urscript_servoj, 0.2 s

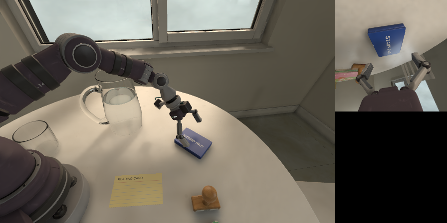R joints 5 67 -5 65 34 30 54, 355 -177 55, 14 -57 -81, 99 15 6, 92. Camera 68 -290 395, 61 45 -65, 60 -80 0
servoj([0.0794, 1.1610, -0.0923, 1.1317, 0.5926, 0.5318, 0.9488])
rq_move(0)

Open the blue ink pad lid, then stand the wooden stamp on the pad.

servoj([0.0979, 1.2638, -0.0957, 1.0542, 0.5764, 0.5114, 0.9682])
